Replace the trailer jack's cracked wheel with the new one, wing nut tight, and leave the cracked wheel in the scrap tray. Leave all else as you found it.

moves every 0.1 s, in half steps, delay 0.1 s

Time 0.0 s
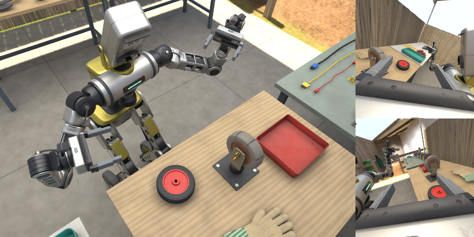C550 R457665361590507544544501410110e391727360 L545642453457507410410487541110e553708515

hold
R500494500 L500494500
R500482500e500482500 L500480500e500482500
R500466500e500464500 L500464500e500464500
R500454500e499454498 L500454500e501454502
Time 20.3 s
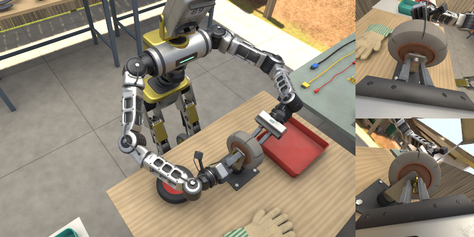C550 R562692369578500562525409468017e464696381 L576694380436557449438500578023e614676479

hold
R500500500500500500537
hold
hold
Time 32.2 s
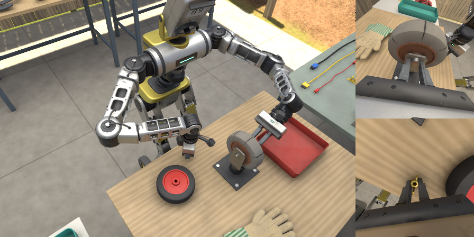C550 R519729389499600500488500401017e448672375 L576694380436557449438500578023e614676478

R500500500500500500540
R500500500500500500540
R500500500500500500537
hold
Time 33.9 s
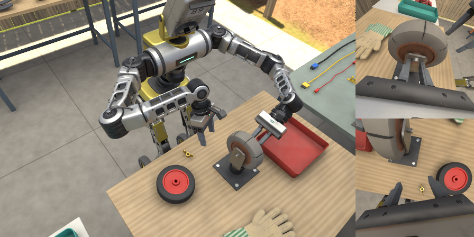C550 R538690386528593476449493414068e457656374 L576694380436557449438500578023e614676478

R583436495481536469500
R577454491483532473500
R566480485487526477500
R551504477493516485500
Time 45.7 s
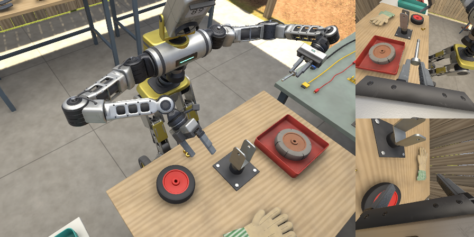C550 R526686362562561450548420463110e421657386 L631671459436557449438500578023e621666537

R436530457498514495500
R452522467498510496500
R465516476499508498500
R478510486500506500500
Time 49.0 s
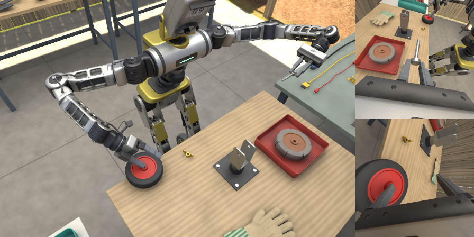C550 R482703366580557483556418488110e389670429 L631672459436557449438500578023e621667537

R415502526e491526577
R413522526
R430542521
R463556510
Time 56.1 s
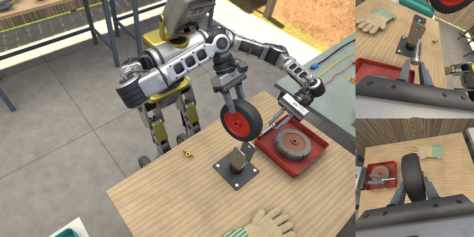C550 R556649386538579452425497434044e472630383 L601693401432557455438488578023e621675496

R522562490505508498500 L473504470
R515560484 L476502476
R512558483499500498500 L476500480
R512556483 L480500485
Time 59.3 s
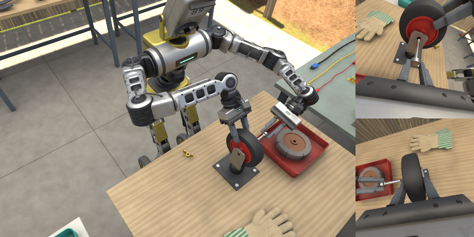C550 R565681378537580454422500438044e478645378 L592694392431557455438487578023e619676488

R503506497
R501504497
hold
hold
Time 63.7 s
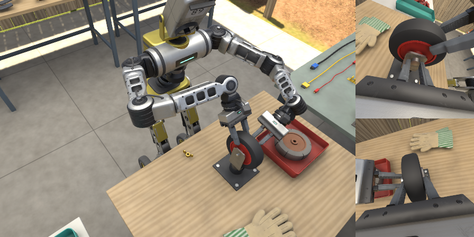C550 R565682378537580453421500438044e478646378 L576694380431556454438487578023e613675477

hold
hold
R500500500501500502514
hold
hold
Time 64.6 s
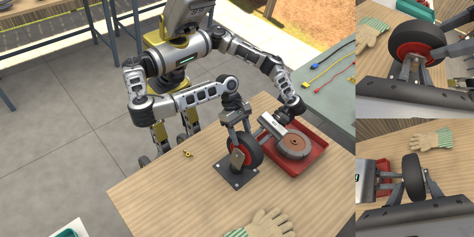C550 R565681378536581454421500438058e478645378 L576694380431556454438487578023e613675476

R450464536503490507500
R433490531509480516500
R421532514513470523500
R415564506517464527500
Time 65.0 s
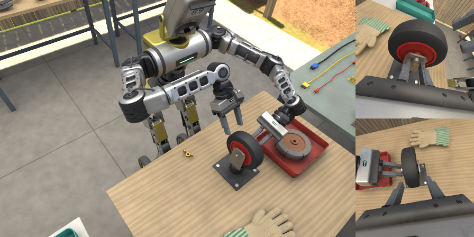C550 R555675385535584459427497432058e471641378 L576694380431556454438487578023e613675476

R414572504518464529500
R417576505515462528500
R423580504515462528500
R433584507518464529500
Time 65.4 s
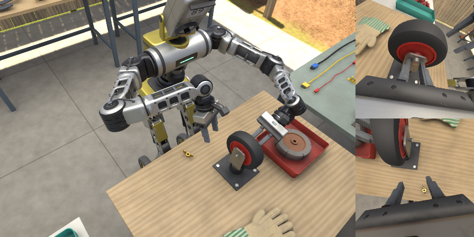C550 R536690386525594478450493414058e455650375 L576694380431556454438487578023e613675476

R442586509517466527500e471530500
R451580509513468525500
R461570507512472521500
R474554505509480516500
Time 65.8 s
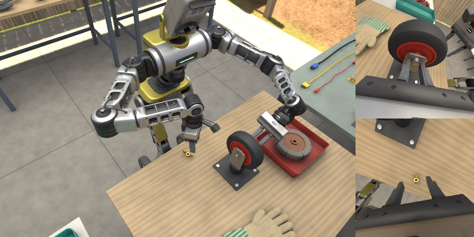C550 R523709388509599494476497403058e448658375 L576694380431556455438487578023e613675476

R482538504505486511500
R488522503502492505500
R494510501502496504500
R497504499
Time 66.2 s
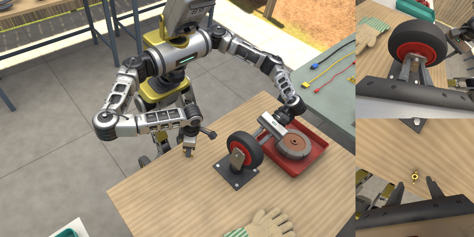C550 R519718389500600500488500401058e448662375 L576694380431556454438487578023e613675476

hold
hold
hold
R500504500500510500480
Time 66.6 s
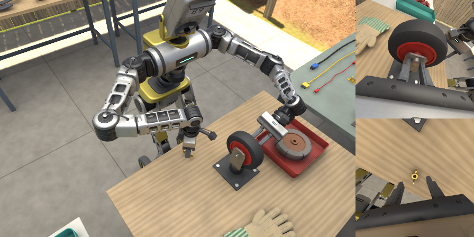C550 R518718389499600500488500401058e448662375 L576694380431556454438487578023e613675476

R502508499499522498500
R502510499499534498500
R500512500500540500500
R500512500500538500500
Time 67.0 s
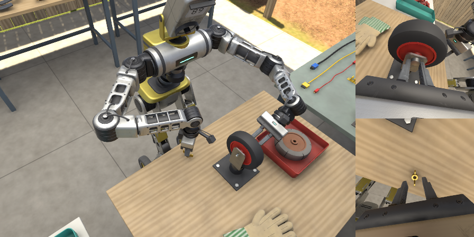C550 R519720389500600500469500405038e448663375 L576694380431556454438487578023e613675476

R502514499500532500500
R499522498500522500500
R499530498499512498500
R500532500499506498500
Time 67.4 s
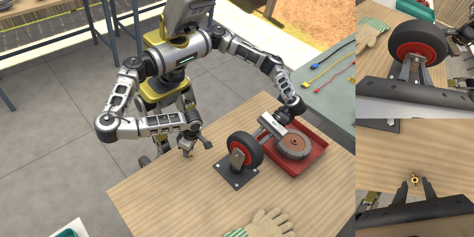C550 R519724389500600500450500413038e448664375 L576694380431556454438487578023e613675476

R500528500
R500516500
hold
hold
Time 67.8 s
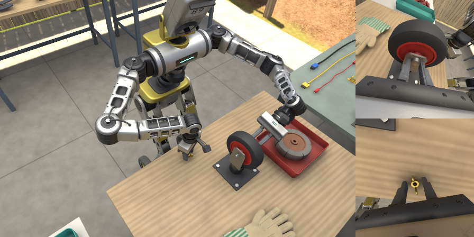C550 R519729389500600499449500414038e448667375 L576694380431556454438487578023e613675476

R500500500500500500462
hold
hold
hold
R499496498
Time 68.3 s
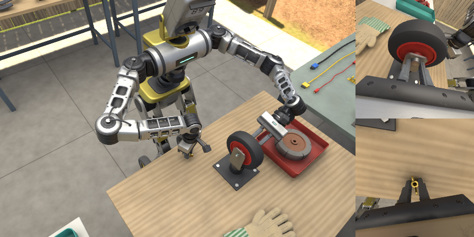C550 R519729389500600499449500414018e448667375 L576694380431556454438487578023e613675476

R499474498e497482499
R503448497500498496500
R511436486502488481500
R521436473502480466500
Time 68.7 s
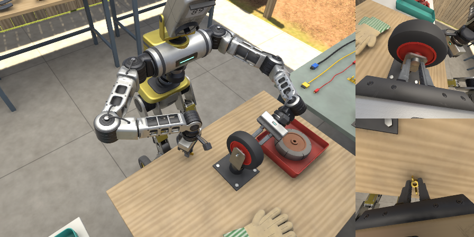C550 R519723388502600499449500414018e447664375 L576694380431556455438487578023e613675476

R529446463503474454500
R533458461504472450500
R533462461505470447500
R533462461505470447500
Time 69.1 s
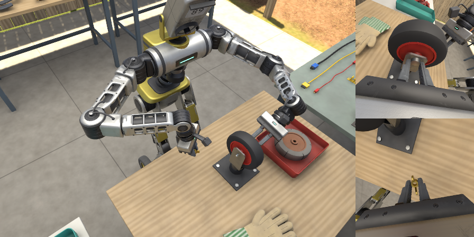C550 R525711381532594505469516406018e435664378 L576694380431556455438487578023e613675476

R533462461505470447500
R534464463503470448500
R533468465503470448500
R534472469502470446500
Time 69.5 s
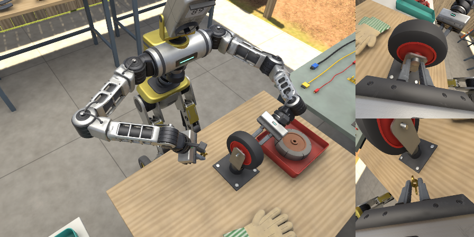C550 R533703373564574519499526403018e428668381 L576694380431556455438487578023e613675476

R537476470502470446500
R536480473503470448500
R537482474503470448500
R535482475504470446500
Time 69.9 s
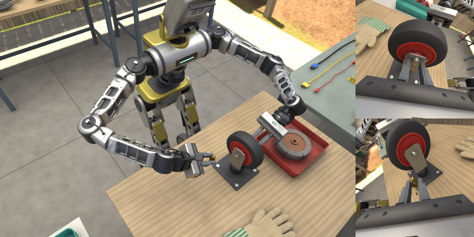C550 R541697366581544538531522408018e433676380 L576694380431556454438487578023e613675476

R533484476503470448500
R533484481502474451500
R543488498502480462500
R551492514502486475500
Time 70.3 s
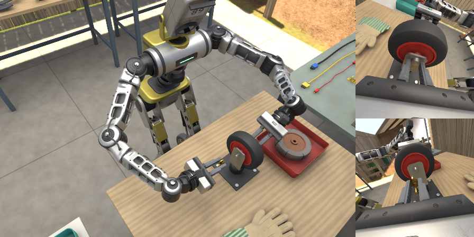C550 R548693361582510557557507418018e450688378 L576694380431556454438487578023e613675476

R542496520501492488500
R528500518e515498500
R514500511
R506500504
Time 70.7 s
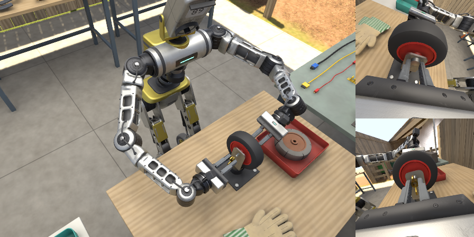C550 R557692365578500563563501422018e461690378 L576694380431556455438487578023e613675476

R501502502
hold
hold
hold
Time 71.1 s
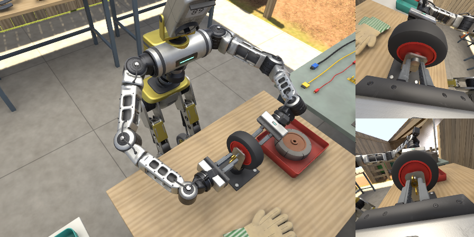C550 R558692365578500563563501422018e461690378 L576694380431556455438487578023e613675476

hold
R499500498499500498500
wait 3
R503498501
R506498504
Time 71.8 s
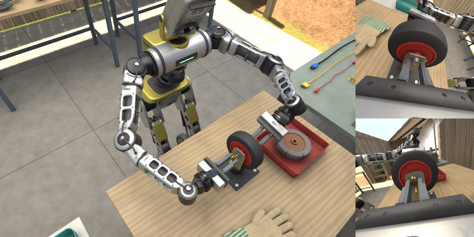C550 R558692365578500562562500422018e461690378 L576694380431556455438487578023e613675476

R507498506
R507500506
R507500506
R506500504
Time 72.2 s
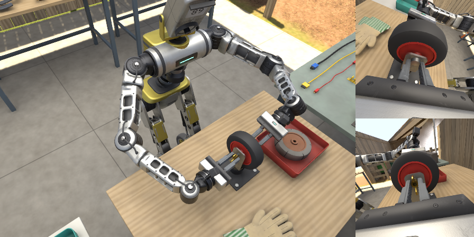C550 R560692367578500563563500422018e462690378 L576694380431556455438487578023e613675476

R506500504
R506500504
R503500503
hold
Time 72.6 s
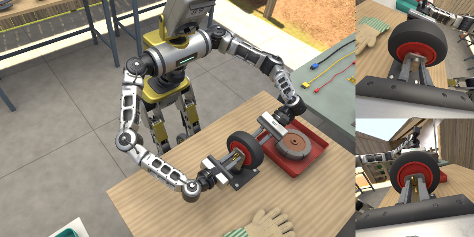C550 R561692367578500563563500422018e462690378 L576694380431556455438487578023e613675476

hold
R503500501516500515500
R503500501536500530500
R503500503555500543500
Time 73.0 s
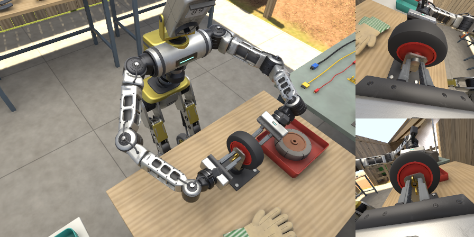C550 R561692367578500563562511422018e462690378 L576694380431556455438487578023e613675476

R503500503570500556500
R503500503577500562500
R503500503577500562500 L495498498498498501500
R503500503577500562500
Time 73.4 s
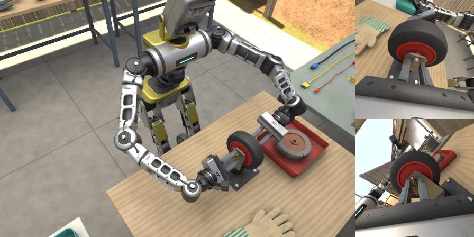C550 R561692367578500562545570444018e461688377 L576694380431556455438487578023e613675476

R503500503577500564500e498478495
R503500503577502564500 L497498497
R503500503577502562500
R503500503565500552500
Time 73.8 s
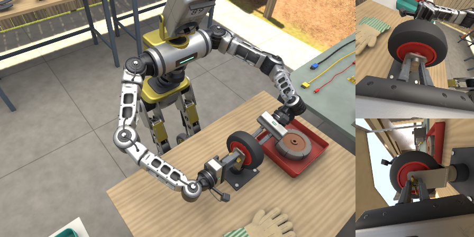C550 R561692367578500562503600497018e461684376 L576694380431556454438487577023e613675476

R503500503549500539500
R503500503528500522500
R503500503510500508500
hold
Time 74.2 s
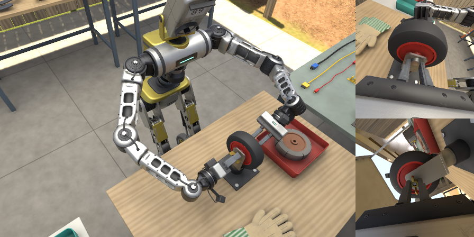C550 R561692367578500562479594526018e461682376 L576694380431556454438487577023e613675476

hold
R503500503500500500536
hold
hold
hold
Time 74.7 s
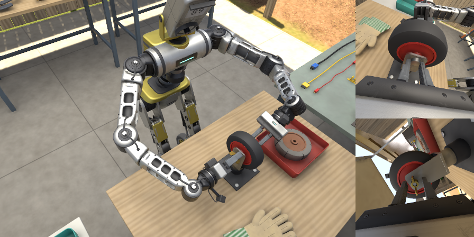C550 R562692368578500562479594526053e461682376 L576694380431556454438487577023e613675476

R495494494
R489482485
R488480483
hold
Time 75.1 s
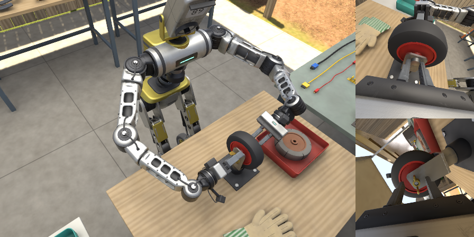C550 R561690366578500562479594527054e461681376 L576694380431556454438487577023e613675476

hold
hold
R487496510492500493500
R477488522483498486500
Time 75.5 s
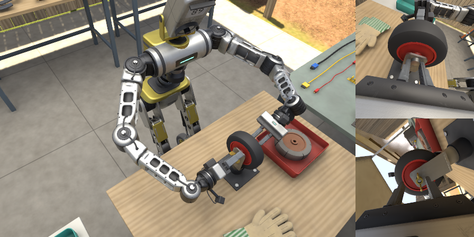C550 R560689365578500562479594526054e461680375 L576694380431556454438487577023e613675476

R475468522479500483500e460484499
R483452516478500481500
R501452497478500481500
R520460476478500481500
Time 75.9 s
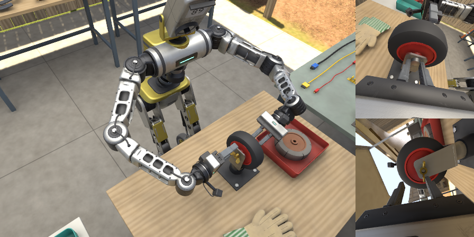C550 R556683370578500562490599512054e453678375 L576694380431556454438487577023e613675476

R529482463479500483500
R529508463479500483500
R521532473478500481500
R509554491479500483500
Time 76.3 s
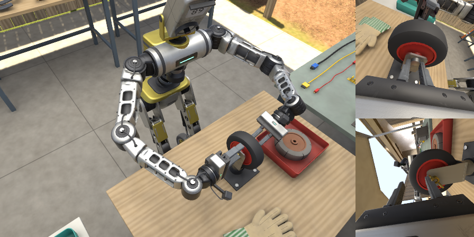C550 R561679363578500562504600495054e462677375 L576694380431556454438487577023e613675476

R491556513479500483500
R474546534479500483500
R462526546479502483500
R460506551477500484500
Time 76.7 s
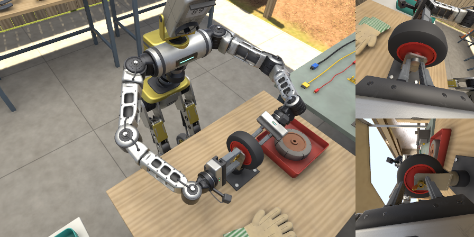C550 R560689365578499563517596479053e461683376 L576694380431556454438487577023e613675476

R466476542477498484500
R479454525479498483500
R497450503481500482500
R514456483479500483500
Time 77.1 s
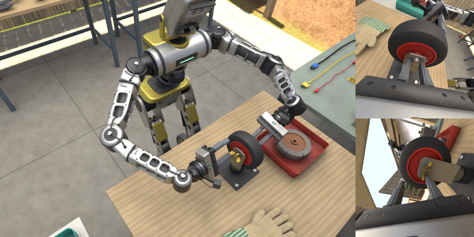C550 R553686374578500562529588463054e449683377 L576694380431556454438487578023e613675476

R526476466479500483500
R532496459478500481500
R523530470478500481500e546508499
R513552485479500483500
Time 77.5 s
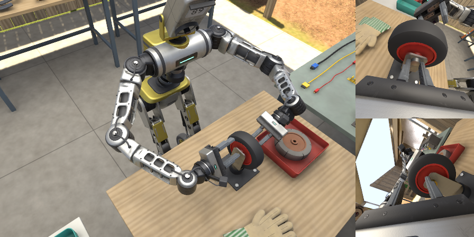C550 R558680368578500563540577450053e457682376 L576694380431556454438487577023e613675476

R497562503479502483500
R481560522479502483500
R467542539479500483500
R462520548479498483500
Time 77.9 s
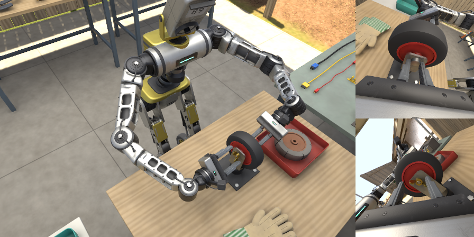C550 R558691368578499562549561438054e457688378 L576694380431556454438487577023e613675476

R468488541477500484500
R479462527477500484500
R493450508479498483500
R508454488479498483500
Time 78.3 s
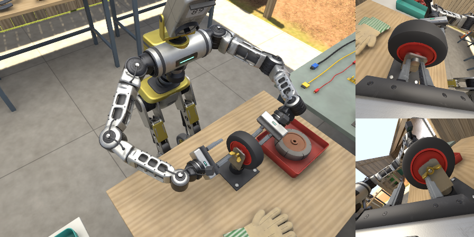C550 R552690376578500562556543429054e446689380 L576694380431556454438487577023e613675476

R523470470478500481500
R532490459478500481500
R530524464479500483500
R521548475481502482500
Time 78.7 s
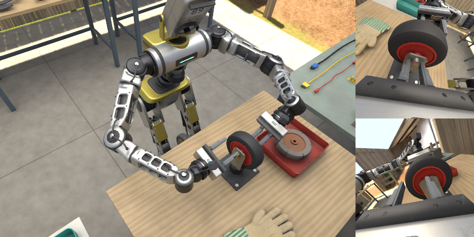C550 R556684371578500563561523424053e454688378 L576694380431556454438487577023e613675476

R506566493479502483500
R493566510476500482500
R479554527470500477500e470526511
R467532539462500469500
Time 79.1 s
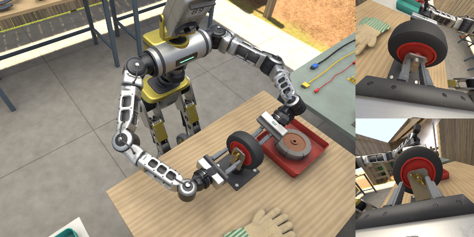C550 R558696369578500562562501422054e458693380 L576694380431556454438487577023e613675476

R468504536456500465500
R478478528455500463500
R492458510455498463500
R506454493455498463500
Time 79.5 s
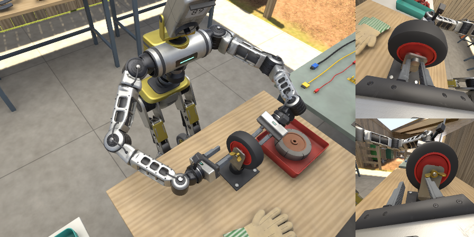C550 R552697376579500562556457429054e449697382 L576694380431556454438487578023e613675476

R526470471455500463500
R538494452456500465500
R538512452457500464500
R529524467460500465500
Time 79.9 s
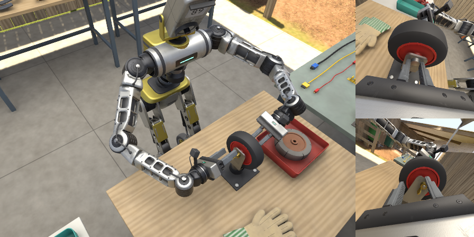C550 R556692371578500563542426448053e457697381 L576694380431556454438487577023e613675476

R522508490475502479500
R517486508
R508484512
hold
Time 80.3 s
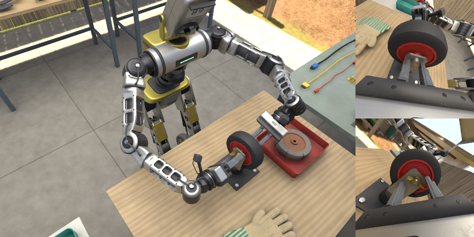C550 R562693368578499562528411464054e465697381 L576694380431556454438487577023e613675476

hold
hold
R500500500498500501460
R502498499502500504460
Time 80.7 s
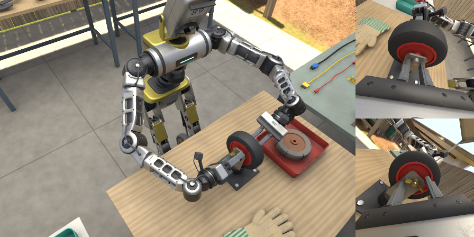C550 R562692368578499562528411464053e465697381 L576694380431556454438487577023e613675476

R502498499511500510461
R500498500524500520500e496488495
R500498500541500532500
R500498500552500542500
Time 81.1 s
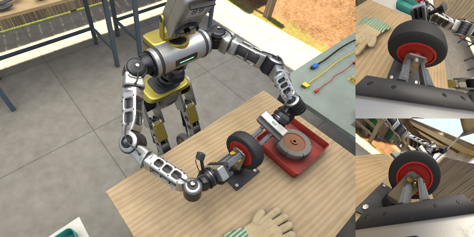C550 R562692368578501562538421453017e464696381 L576694380431556454438487577023e613675476

R500498500556500545500
R500498500558502546500
R500498500558502546500
R500498500558500546500
